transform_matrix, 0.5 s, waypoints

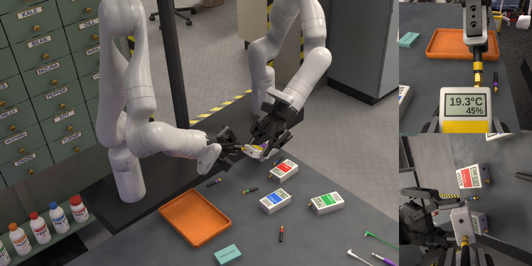R 411 -165 142, 0 82 -57, -21 -56 -80, 19. L 423 -67 95, 0 -82 -57, -100 0 0, 44. Camera 1182 -837 971, -65 47 -60, 65 76 -10
right matrix: 0.977 -0.214 -0.001 0.411 -0.122 -0.560 0.820 -0.165 -0.175 -0.801 -0.573 0.142; gripper: 0.019
left matrix: 0.001 -1.000 0.000 0.423 -0.568 0.000 -0.823 -0.067 0.823 0.001 -0.568 0.095; gripper: 0.044

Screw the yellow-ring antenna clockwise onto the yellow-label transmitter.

right matrix: 0.959 0.285 -0.001 0.410 0.165 -0.552 0.817 -0.165 0.232 -0.784 -0.576 0.142
left matrix: 0.001 -1.000 0.000 0.423 -0.567 0.000 -0.824 -0.067 0.824 0.001 -0.567 0.095; gripper: 0.034
